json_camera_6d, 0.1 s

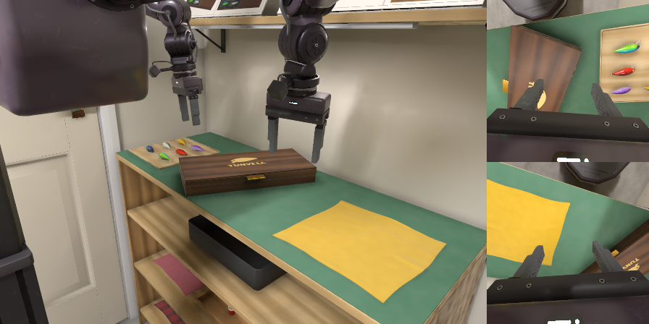R 101 -22 672, 0 89 46, -88 -22 41, 79. L -153 -125 973, 9 94 32, -49 -24 84, 77. Base. Camera 1202, 1 -93 -36
{"right": {"position": [0.101, -0.022, 0.672], "rotation": [-0.469, 0.408, -0.783, -0.883, -0.220, 0.414], "gripper": 0.079}, "left": {"position": [-0.153, -0.125, 0.973], "rotation": [-0.870, 0.228, -0.438, -0.486, -0.240, 0.840], "gripper": 0.077}, "base": [0.000, 0.000, 0.000]}

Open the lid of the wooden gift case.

{"right": {"position": [0.088, -0.019, 0.686], "rotation": [-0.240, 0.529, -0.814, -0.971, -0.139, 0.196], "gripper": 0.064}, "left": {"position": [-0.154, -0.118, 0.984], "rotation": [-0.928, 0.229, -0.295, -0.346, -0.231, 0.909], "gripper": 0.037}, "base": [0.000, 0.000, 0.000]}
